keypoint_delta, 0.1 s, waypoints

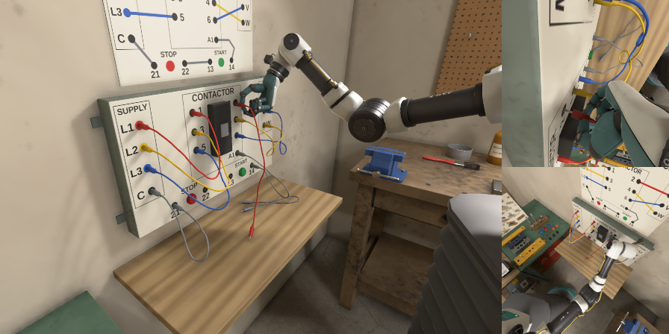R -35 171 850, -88 27 -39, 22 96 16, 1, tips 18 35 106, 19 57 107, 6 45 63, -10 43 56, -22 42 50. Base. Camera 549, -1 41 91, 100 2 0

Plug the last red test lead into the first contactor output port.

R500500502501504501499496499t501510495i502490494m500500501r500500500l501499501 B500500500
